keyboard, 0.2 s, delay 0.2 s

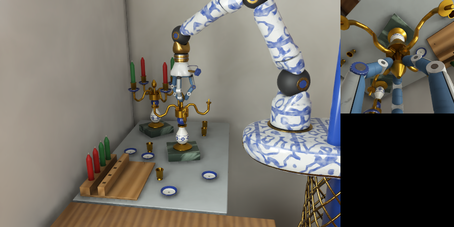R 38 335 1262, -1 100 -1, -98 -1 -22, 21, tips 0 -17 146, 18 8 146, -16 9 146. Base. Camera 1395, -1 30 95, 100 3 0

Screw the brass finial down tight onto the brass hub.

> a1 e24 x15 index -1 1 0 middle -1 0 0
